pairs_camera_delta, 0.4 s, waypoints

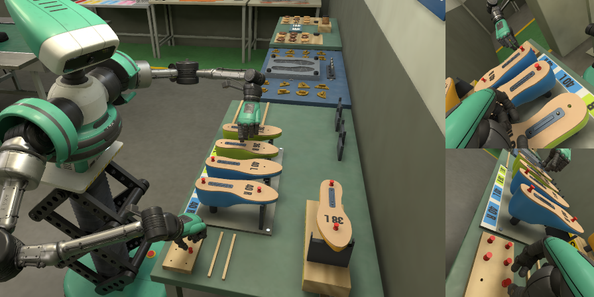R -95 263 932, 7 79 61, 54 -54 64, 16, tips 16 31 125, 24 62 125, 6 62 125, -10 41 66, -21 39 59. L 77 -34 1203, 2 82 57, 24 -55 80, 13, tips 17 -27 107, 17 -66 108, 6 -43 74, -10 -40 66, -22 -39 59. Base. Camera 802, -3 -83 -56

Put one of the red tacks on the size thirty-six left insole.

R: position x=+0 y=+6 z=+4 rotation rx=-0.1 ry=+0.0 rz=+0.0 thumb thumb_x=+0 thumb_y=+0 thumb_z=+0 index index_x=+1 index_y=+0 index_z=+1 middle middle_x=+0 middle_y=+0 middle_z=+0 ring ring_x=+0 ring_y=-1 ring_z=+0 little little_x=+1 little_y=+0 little_z=-1 | L: position x=+0 y=-5 z=-3 grip=-1 thumb thumb_x=+1 thumb_y=+0 thumb_z=+0 index index_x=+0 index_y=+0 index_z=+0 middle middle_x=+0 middle_y=+0 middle_z=+0 ring ring_x=+0 ring_y=+0 ring_z=+0 little little_x=+1 little_y=-1 little_z=+0 | base forward=+0 left=+0 turn_left=+0.0
